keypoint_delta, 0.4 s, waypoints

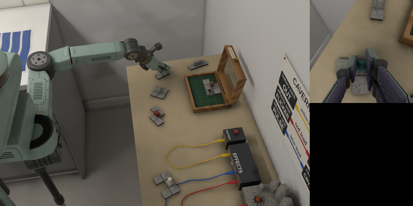R -22 1137 1212, 53 78 33, 53 0 -85, 15. Camera 1976, -4 75 66, 100 6 0

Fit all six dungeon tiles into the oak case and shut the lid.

R507457490505500493498500503
